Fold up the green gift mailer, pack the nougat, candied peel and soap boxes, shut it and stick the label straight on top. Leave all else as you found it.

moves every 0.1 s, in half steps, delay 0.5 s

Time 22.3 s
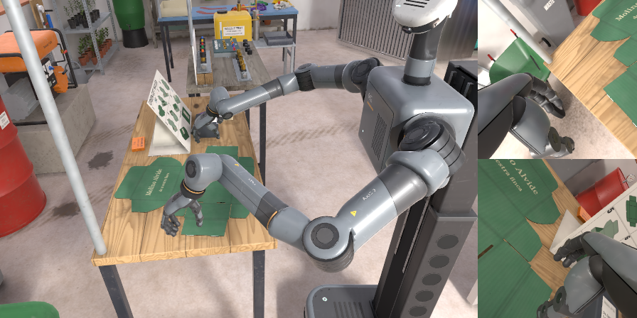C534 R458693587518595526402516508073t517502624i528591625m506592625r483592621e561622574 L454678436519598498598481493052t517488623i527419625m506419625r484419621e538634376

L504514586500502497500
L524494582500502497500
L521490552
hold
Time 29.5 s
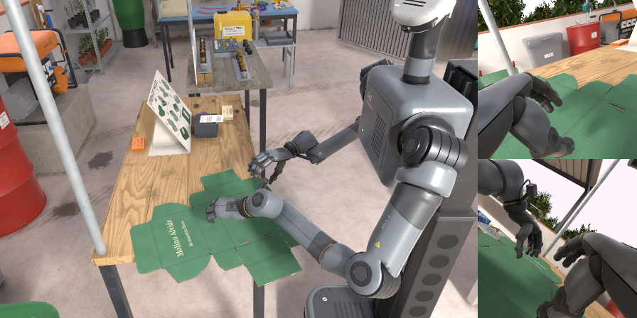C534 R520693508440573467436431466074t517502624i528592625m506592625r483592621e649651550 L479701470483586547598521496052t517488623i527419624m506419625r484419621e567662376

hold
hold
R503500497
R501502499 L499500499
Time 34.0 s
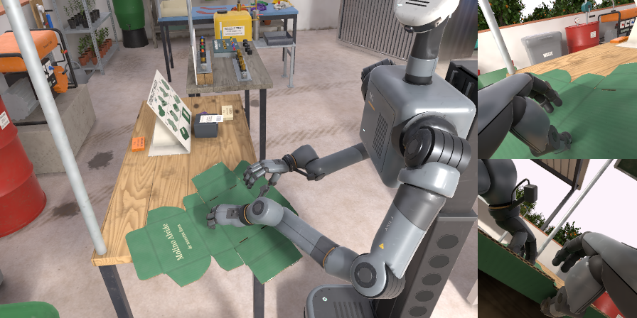C534 R508694495435571473435429472051t516512624i527580625m506580624r484580621e638664539 L479706468484586548598521496045t517480623i527419624m506419625r484419621e569663376

R505512506500500500500t497497500 L521494535t500495500e498504513
Rt497494500 L522510526t504484502e505510514
R501502499t497493501 L508520509t504484502e510510510
Rt497492501 L501528499t503489501
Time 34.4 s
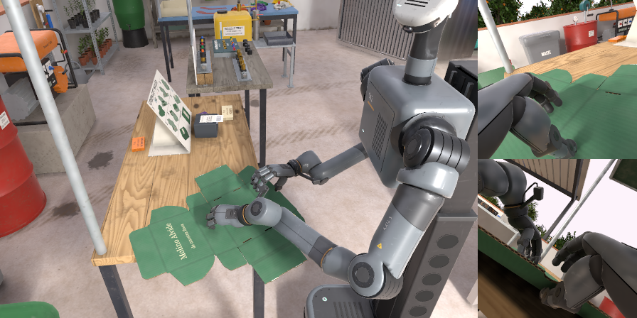C534 R515702500433565465442424470040t523524623i527580625m506580624r484580621e641661543 L479706469486586548598520493060t518496624i527419624m506419625r484419621e567662376

Rt498493501 L500530497t501493500
Rt499495500 L499526499t500494500
Lt499494500
Lt498495500
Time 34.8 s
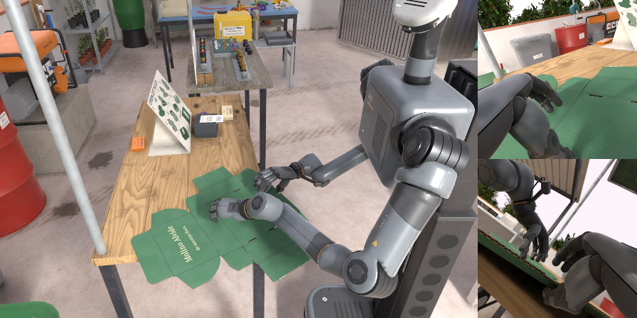C534 R517706502432564465443423471041t519522622i527580625m506580624r484580621e642661542 L482706475488586549597521487060t515496623i527419624m506419625r484419621e566662377

hold
Lt497496500
Rt501503500 L499514499501494510500t496497500
R499498501500498500500 L500514497504490519500
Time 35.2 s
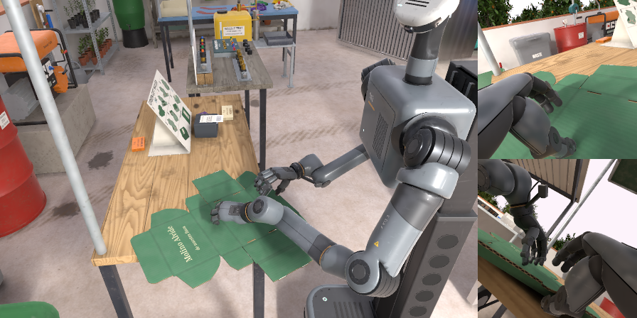C534 R518706501432564465443423470051t516513623i527580625m506580624r484580621e642661542 L483708475489586549597520487054t519489623i527419624m506419625r484419621e567662378

R503484503500494500500t501504501 Lt495498500
R504470504501490499500 L497516497t495499500
R496464501501492499500 Lt494501500
R485462495t501505500 Lt494503500
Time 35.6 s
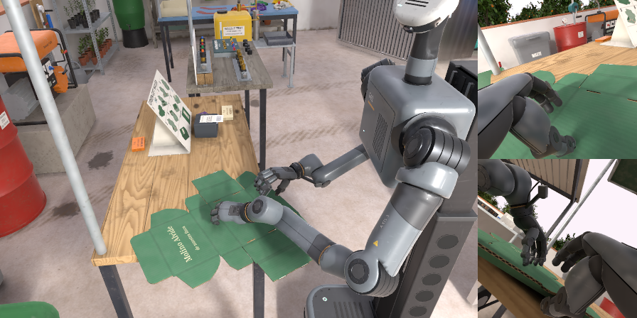C534 R517706502432564465443423471053t516511623i527580625m506580624r484580621e642661542 L483709475489586549597520487051t519487623i527419624m506419625r484419621e566662378

R475462488500498497500 Lt493504501
R467466482502498496500t501507499 Lt493505501
R460472477503500494500t502509499 Lt493508501
R459478476503500492500t502511499 Lt493511500
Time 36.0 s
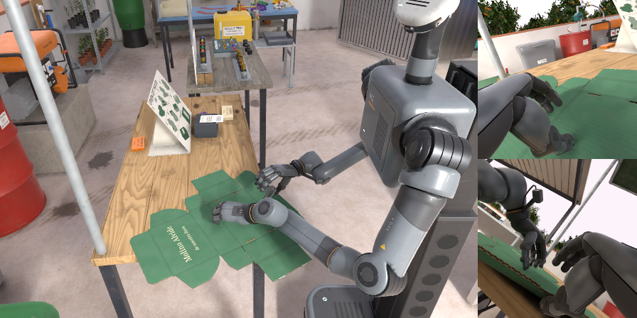C534 R518702502434564462444424467053t516511624i527580625m506580624r484580621e641658548 L483708475481584551596527491048t519483623i527419624m506419625r484419621e572666380

R472486482t503512500 Lt493512500
R488494492t503513500 Lt493514500
Lt493514500
Rt503513499 Lt493515500
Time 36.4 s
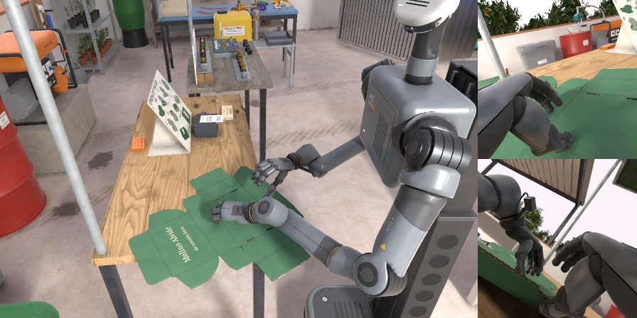C534 R515695500435566461444425466056t515508624i527580625m506580624r484580621e638658551 L483707475481584551596527491044t518480623i527419624m506419625r484419621e572666380

Lt493516500
Rt502512499 Lt493517500
Lt493518499
Lt492519499
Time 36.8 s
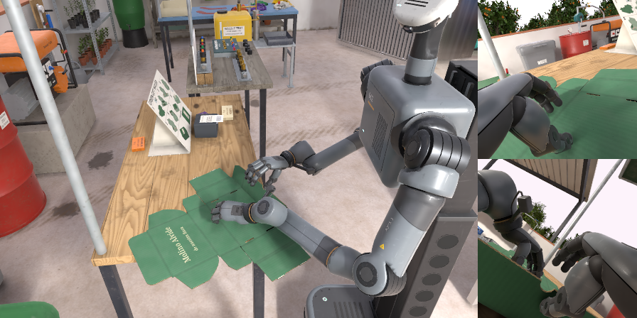C534 R510692497438569462441427465053t516511624i527580625m506580624r484580621e633660553 L483708475481584551596527491046t518481623i527419624m506419625r484419621e572666380

Lt492519499
Lt492520499
R487500495501500499500t501508499 Lt493521498
R469502490503500497500
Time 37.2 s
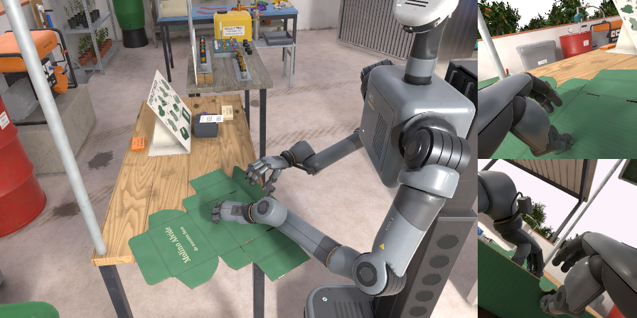C534 R510692497438568462441427465050t518514624i527580625m506580624r484580621e633660553 L482708475480584551596528491047t517482624i527419624m506419625r484419621e572666380

R455504487503498494500t500507499 Lt493521498
R450506484505498493500t499506499 L503520494t493520498
R450510484506498492500 Lt493519498
R451514483506500489500t498503500 Lt493518498
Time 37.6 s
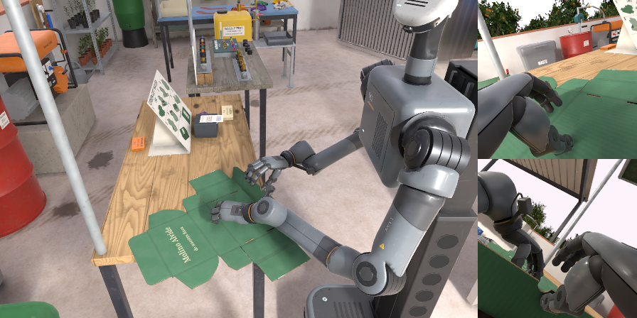C534 R509692497438569462441427465048t518516624i527580625m506580624r484580621e633660553 L482708475480584551596528491049t517484624i527419624m506419625r484419621e572666381

R454518483506500489500t498502500 Lt494517498
R458526481507500490500t498501500 Lt494516498
R464528484506500492500t498501500 Lt494515498
R474534489t498501500 Lt494514499
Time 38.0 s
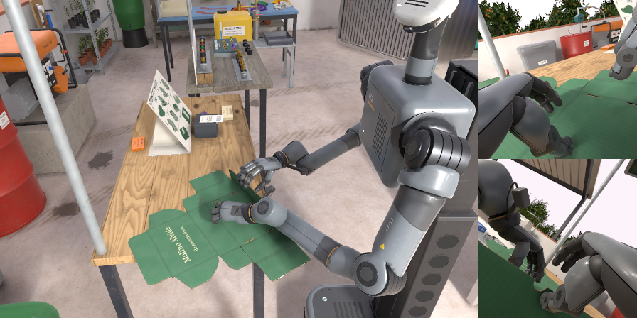C534 R502693495441571463439430463046t519517623i527580625m506580624r484580621e624662555 L482708475480584551596528491051t517487623i527419624m506419625r484419621e573666381

R482536492501500499500t498501500 Lt495511499
R487530495 Lt496509499
R487528498t499497501 Lt498509499
Rt500495501 Lt498510499
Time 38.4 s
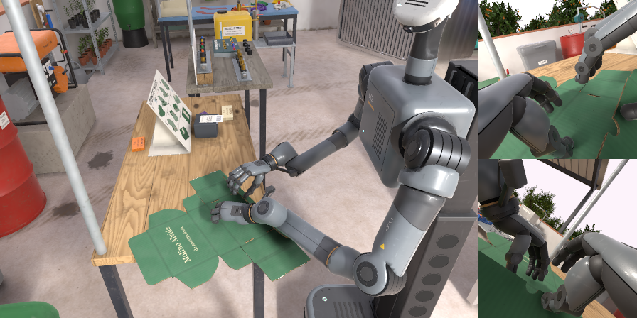C534 R493696490447578467434437459048t517516623i527580625m506580624r484580621e610663557 L482708475480584551596528491052t516488622i527419624m506419625r484419621e573666381

Rt500494502
Rt500492502 Lt499511500
Rt500491502
Rt500489501 Lt499511501
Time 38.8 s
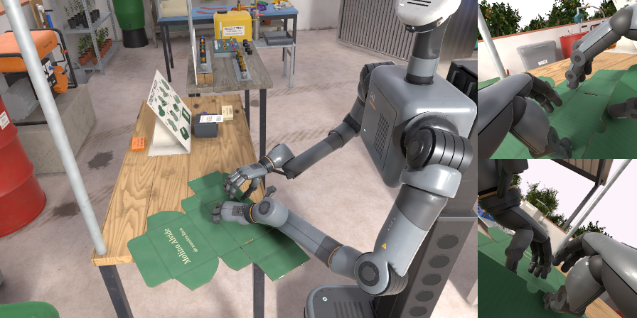C534 R492698490448579467433439458044t516519622i527580625m506580624r484580621e608664557 L483708475480584550596528491052t515487621i527419624m506419625r484419621e573666381

Rt500488501
Rt500487501 Lt499511501
R492528500t500487501
R501514504501500499500t501486501 Lt499510500
R514496509503498494500t501485501
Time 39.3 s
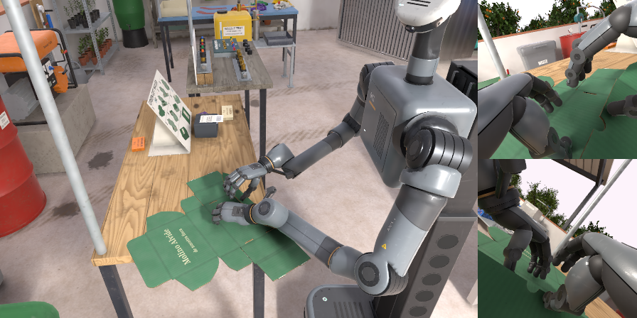C534 R491698490449579468433439458044t516519623i527580625m506580624r484580621e608663557 L483708475480584550596528491051t516486620i527419624m506419625r484419621e573666381

R526486519506496489500 Lt499510500
R537484531511496482500
R534492537515496475500t500499500 L503514503t498508501
R521504535518494472500t500502500e446404577
R507514531521492470500t500504500e422398566 Lt498508501
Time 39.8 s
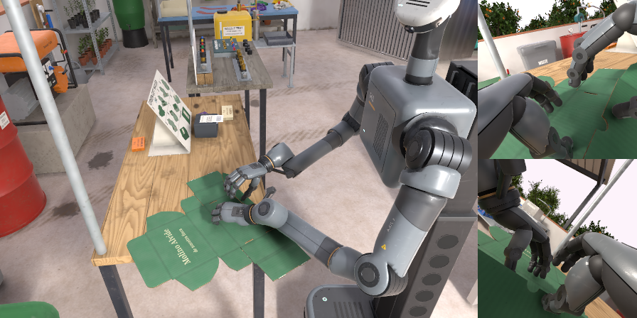C534 R493697490451581469432442456054t517509624i527580625m506580624r484580621e608661561 L482708474480584550596528491052t518488620i527419624m506419625r484419621e573666380

R499518531521490470500t499508499e416404548 Lt498508501
R498512521515492478500t499507499 Lt498507501
R498504510t500505499
Rt500503500 Lt499506501
